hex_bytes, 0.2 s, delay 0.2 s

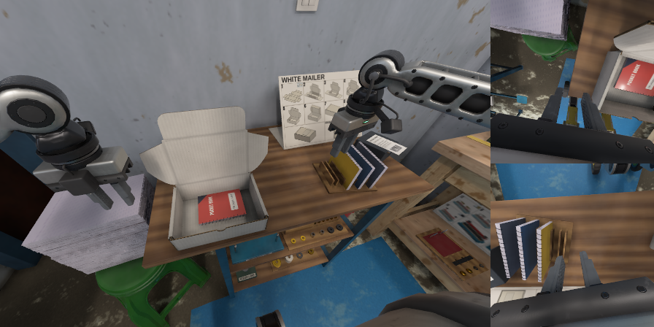R 272 287 376, 2 100 6, -91 5 -42, 27. L -272 294 207, 0 100 0, 97 0 24, 33. Base. Head -15 42. Camera 1286, 0 67 74, 100 0 0

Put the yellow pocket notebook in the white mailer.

7886E28F67C583B95AC09800800800800800800B3E800800800800800
